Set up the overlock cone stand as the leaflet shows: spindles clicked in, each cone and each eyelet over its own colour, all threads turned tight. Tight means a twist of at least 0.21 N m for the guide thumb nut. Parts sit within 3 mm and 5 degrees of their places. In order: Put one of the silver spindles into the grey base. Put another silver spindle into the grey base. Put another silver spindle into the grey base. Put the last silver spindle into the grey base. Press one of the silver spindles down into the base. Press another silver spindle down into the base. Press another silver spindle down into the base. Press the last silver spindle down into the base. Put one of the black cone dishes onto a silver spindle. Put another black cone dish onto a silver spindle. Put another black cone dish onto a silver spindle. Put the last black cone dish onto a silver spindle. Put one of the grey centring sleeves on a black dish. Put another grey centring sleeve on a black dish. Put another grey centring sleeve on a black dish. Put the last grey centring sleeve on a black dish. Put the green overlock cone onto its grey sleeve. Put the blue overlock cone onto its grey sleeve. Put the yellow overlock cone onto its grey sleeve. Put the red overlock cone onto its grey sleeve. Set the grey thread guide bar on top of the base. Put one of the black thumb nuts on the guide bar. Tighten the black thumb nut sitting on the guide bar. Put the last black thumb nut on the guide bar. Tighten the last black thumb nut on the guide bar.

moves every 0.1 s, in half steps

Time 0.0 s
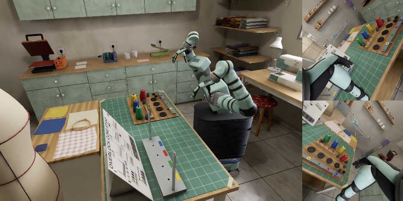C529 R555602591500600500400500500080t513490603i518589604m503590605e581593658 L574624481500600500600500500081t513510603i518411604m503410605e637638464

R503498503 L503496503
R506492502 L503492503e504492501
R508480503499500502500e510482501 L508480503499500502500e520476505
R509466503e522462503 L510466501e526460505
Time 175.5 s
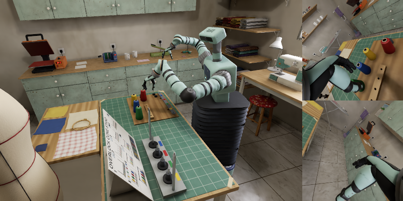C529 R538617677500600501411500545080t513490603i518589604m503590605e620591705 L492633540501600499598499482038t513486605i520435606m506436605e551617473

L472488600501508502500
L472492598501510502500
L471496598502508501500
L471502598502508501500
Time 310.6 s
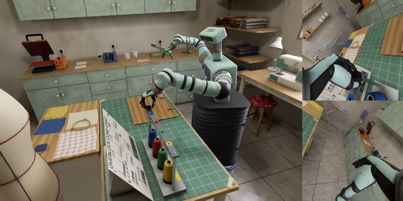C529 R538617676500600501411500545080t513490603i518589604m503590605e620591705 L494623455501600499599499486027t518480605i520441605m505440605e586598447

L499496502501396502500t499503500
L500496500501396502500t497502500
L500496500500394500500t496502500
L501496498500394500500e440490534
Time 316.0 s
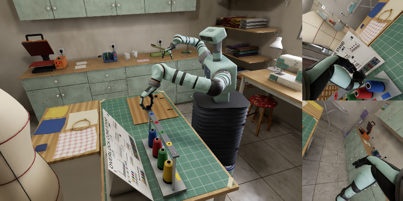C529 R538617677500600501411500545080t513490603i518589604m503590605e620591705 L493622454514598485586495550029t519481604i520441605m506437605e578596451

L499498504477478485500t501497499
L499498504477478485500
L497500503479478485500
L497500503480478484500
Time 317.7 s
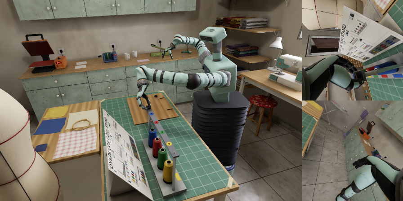C529 R538617677500600500411500545080t513490603i518589604m503590605e620591705 L492623455553577463556501583028t520480604i520441605m506437605e555595472

hold
L504502495
Lt494500501i500500501m500503500
Lt494503501i500502501m500505500
Lt494503501i500503501m500505500
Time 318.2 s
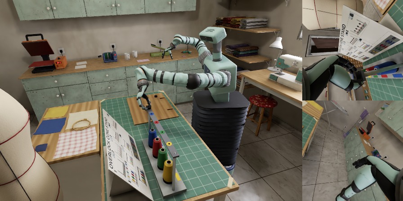C529 R538617677500600500411500545080t513490603i518589604m503590605e620591705 L492623455553577463556501583028t517481604i520441605m506439605e555595471

Li500505500m500505500
Lt499499500i500502500
Lt500491499i500503499m500503499
Lt501481495i499507497m499506497
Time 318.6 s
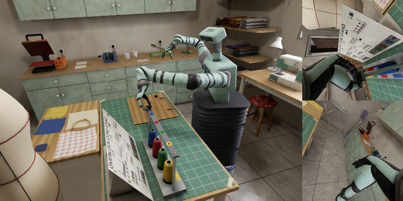C529 R538617677500600500411500545080t513490603i518589604m503590605e620591705 L492623454553577464557500582024t513482605i520445605m506445605e555595471

Lt502472490i499512495m499510495
L502498499500504500500t502471489i498512495m499511495
L504498501500516500500t502471489i498514495m500512495
L504498501500530500500
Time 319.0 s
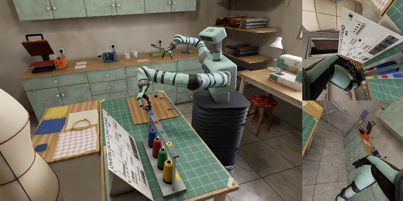C529 R538617677500600500411500545080t513490603i518589604m503590605e620591705 L493623455551577461561501579020t514478604i519446605m505446604e556595469

L504498501500538500500t502473489
L506498502500540500500t501474490m499511495
L506498502500540500500t499476491m499510495
L504500501501540498500t498478492i499515495
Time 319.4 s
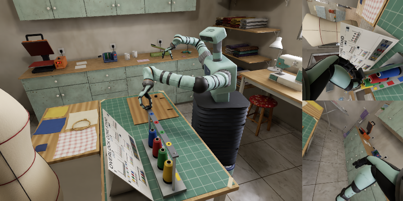C529 R538617677500600500411500545080t513490603i518589604m503590605e620591705 L493623455537577448581501559020t516477604i519444605m505446605e563597461

L506500502500540500500t497479493m500510496
L506498502500540500500i499514495m500509496
L506498500500540500500t496481494i498514496
L507500498500540500500i498513496e542496471
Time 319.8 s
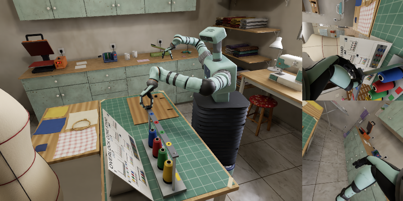C529 R538617677500600500411500545080t513490603i518589604m503590605e620591705 L493623455521576439595501533019t517477603i520445605m505445605e571598455

L509500497500540500500t494483494
L509500497500540500500t493483495
L507500496500540500500t492483495i498515495m500511494
L507500496501538498500t492482494i497516494m500513493
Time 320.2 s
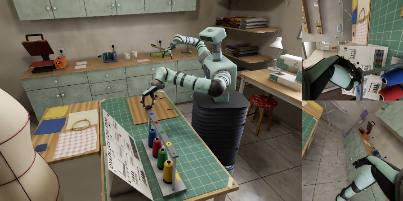C529 R538617677500600500411500545080t513490603i518589604m503590605e620591705 L493623455502576435600501504018t519475603i520444606m505445606e581596449

L505500497501526498500t491481494
Lt490482494
Lt489480493i499518494m500514493
hold
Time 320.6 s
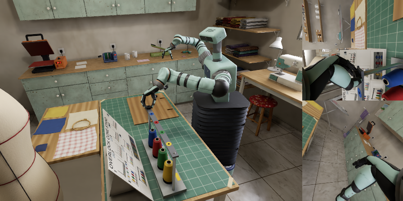C529 R538617677500600500411500545080t513490603i518589604m503590605e620591705 L493623455496576436600500494018t520475603i520444606m505445606e584596448

Lt488480493
hold
Lt487481493i497517494
Lt486482493i497516494m500513493
Lt494487496i498512496m500510495
Lt496496499i500504499m500504498
Lt500501500i501500500m500499500
Li501499500m500499500
